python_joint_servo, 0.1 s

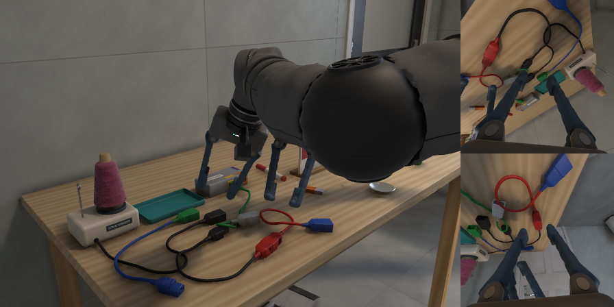R joints 39 10 -43 97 87 -113 12, 518 55 860, 9 46 -88, -98 19 0, 44. L joints 74 41 -82 102 85 -85 15, 623 150 909, 41 -14 -90, 88 32 35, 45. Camera 291 784 1218, 41 -85 -32, -90 -43 -2
right.servo_j([0.684, 0.178, -0.747, 1.696, 1.517, -1.972, 0.208])
right.gripper.move(0.044)
left.servo_j([1.293, 0.711, -1.426, 1.773, 1.476, -1.478, 0.255])
left.gripper.move(0.045)

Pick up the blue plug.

right.servo_j([0.661, 0.210, -0.760, 1.790, 1.479, -1.988, 0.369])
right.gripper.move(0.047)
left.servo_j([1.294, 0.735, -1.417, 1.746, 1.516, -1.488, 0.374])
